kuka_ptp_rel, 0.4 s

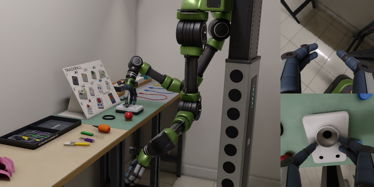R joints -27 19 101 38 -100 124, 493 64 852, 0 0 -100, 11 -99 0, 53, tips 0 -35 145, 12 35 146, -12 34 146. L joints 93 -11 96 49 -101 28, 210 553 659, 44 37 -82, 64 -77 0, 44, tips 0 31 145, 12 -30 147, -12 -30 146. Torso joints 541. Base. Camera -529 1839 1379, 46 -86 -22, -88 -48 2

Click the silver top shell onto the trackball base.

R: PTP_REL {A1 0.05, A2 -0.20, A3 -0.06, A4 0.00, A5 0.17, A6 -0.19}
R: GRIP(77.0)
R: SET_thumb({thumb_x 0.0, thumb_y -4.7, thumb_z 0.1})
R: SET_index({index_x 0.0, index_y 5.8, index_z 0.7})
R: SET_middle({middle_x 0.0, middle_y 6.3, middle_z 0.2})
L: PTP_REL {A1 -0.03, A2 -0.02, A3 0.13, A4 0.01, A5 -0.05, A6 0.10}
L: GRIP(44.4)
